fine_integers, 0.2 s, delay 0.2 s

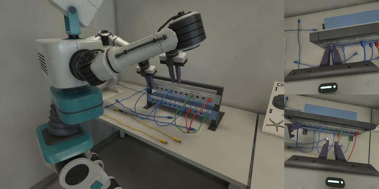R 521 -208 280, 41 11 -91, 26 -97 0, 23. L 549 27 185, 47 13 -87, 26 -96 0, 13. Base. Camera -151 -754 530, 58 73 -36, 78 -62 0
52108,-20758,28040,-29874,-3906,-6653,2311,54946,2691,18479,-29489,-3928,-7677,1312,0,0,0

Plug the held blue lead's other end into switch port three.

52224,-20738,27962,-29880,-3906,-6627,2311,56247,3160,18461,-29424,-3957,-7868,30,19,2,1
